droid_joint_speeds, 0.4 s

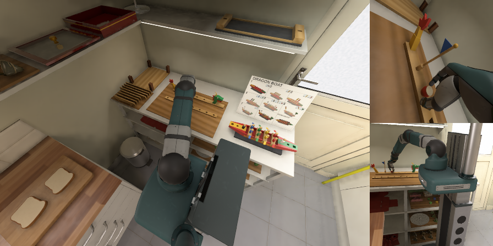R joints 71 76 50 15 -17, 306 -721 869, -15 -9 -98, 53 -85 0, 23, tips 15 21 124, 15 73 125, 7 44 74. Torso joints 730. Base. Head -65 55. Camera -30 107 1671, 24 -52 -82, -91 -42 0

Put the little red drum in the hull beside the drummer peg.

[0.00, 0.01, -0.02, 0.02, -0.01, 0.76, 0.000, 0.000, 0.000, 0.000, 0.000, 0.000, 0.000, 0.000, 0.000, 0.000, 0.000, 0.000, 0.000, 0.00, 0.00]
